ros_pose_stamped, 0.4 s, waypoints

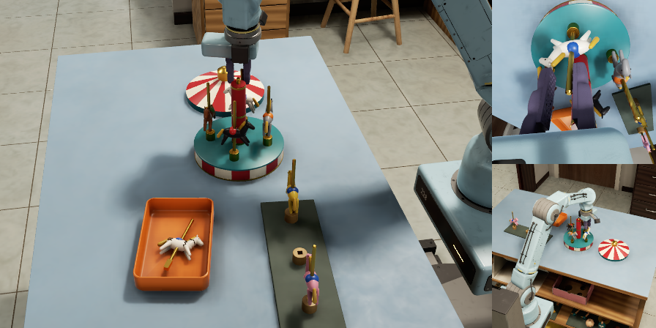R 570 -147 965, -2 -5 -100, -95 31 1, 20. Camera 749 939 1622, -13 -77 -62, -99 17 0
pose: {position: {x: 0.5700, y: -0.1469, z: 0.9649}, orientation: {x: 0.588, y: -0.808, z: 0.014, w: 0.025}}
gripper: {position: 0.0198}

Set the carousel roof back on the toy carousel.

pose: {position: {x: 0.5685, y: -0.1466, z: 0.9744}, orientation: {x: 0.588, y: -0.808, z: 0.014, w: 0.025}}
gripper: {position: 0.0200}
